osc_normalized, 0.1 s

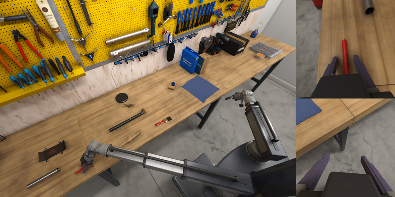R 456 -511 902, 37 -31 -88, -64 -77 1, 80. L 617 858 916, -1 57 -82, 100 2 0, 40. Camera 189 589 1930, 54 -33 -78, -54 -84 -1

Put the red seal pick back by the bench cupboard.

[0.001, 0.000, 0.041, 0.000, 0.000, 0.000, -0.99, 0.001, 0.000, 0.040, 0.000, 0.000, 0.000, 0.00]
